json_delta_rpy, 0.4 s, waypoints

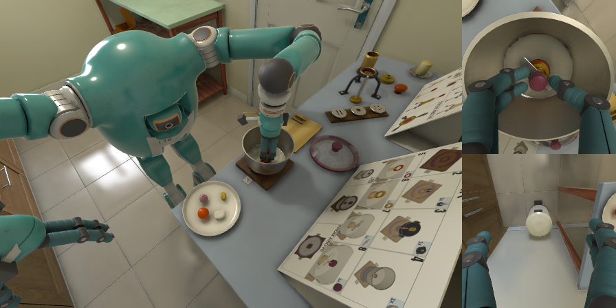R 426 -368 1053, 0 0 -100, 0 100 0, 126, tips 0 -75 146, 12 74 147, -12 74 147. L 460 131 946, 0 0 -100, -66 75 -1, 26, tips 0 22 145, 12 -20 146, -12 -22 146. Base. Camera 683 -198 1422, -47 40 -79, 69 72 -5

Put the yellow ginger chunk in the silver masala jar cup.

{"right": {"position": {"x": -0.1, "y": -0.1, "z": 0.0}}, "left": {"position": {"x": -0.1, "y": 0.0, "z": 0.4}, "rotation": {"roll": -0.2, "pitch": 0.3, "yaw": 48.4}, "grip": 0.23, "thumb": {"thumb_x": 0.0, "thumb_y": 2.1, "thumb_z": -0.1}, "index": {"index_x": 0.0, "index_y": -0.9, "index_z": 0.0}, "middle": {"middle_x": 0.0, "middle_y": 0.1, "middle_z": 0.0}}, "base": {"forward": 0.0, "left": 0.1, "turn_left": 0.0}}
